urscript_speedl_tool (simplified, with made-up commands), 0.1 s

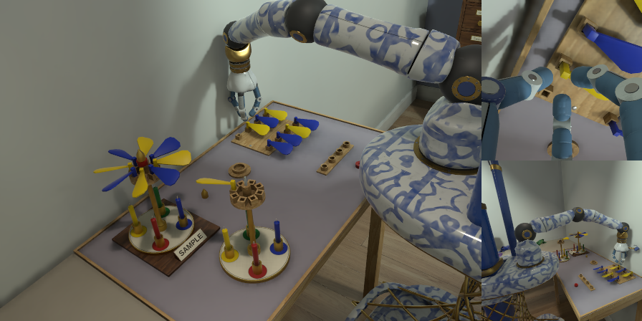R -56 692 1190, 1 100 0, 79 -1 -62, 20, tips 0 -18 147, 16 9 147, -16 9 146. Base. Camera 761, -6 59 81, 99 10 0

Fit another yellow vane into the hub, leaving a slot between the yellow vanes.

speedl(in_tool([0.003, 0.002, 0.045, 0.00, 0.00, 0.00]), a=5)
rq_move(219)
set_thumb([0.000, 0.000, 0.000])
set_index([0.000, 0.000, 0.000])
set_middle([0.000, 0.000, 0.000])
set_base([0.000, 0.000, 0.00])
